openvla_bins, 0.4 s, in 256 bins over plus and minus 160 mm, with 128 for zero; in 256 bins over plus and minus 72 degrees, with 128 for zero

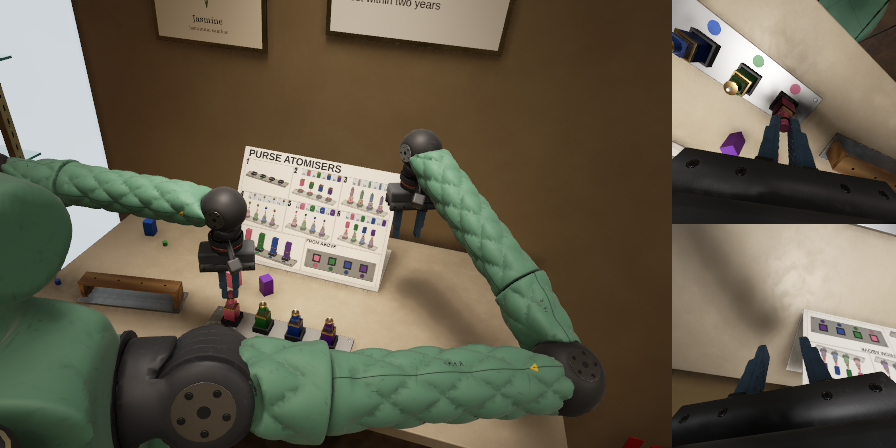R 165 18 1104, -6 84 55, -99 3 -17, 40. L -230 146 1022, -6 84 54, -99 3 -16, 12. Base. Camera 1638, 6 -84 -54

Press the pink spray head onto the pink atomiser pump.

128 128 128 128 128 128 93 128 128 129 128 127 127 74 128 128 128
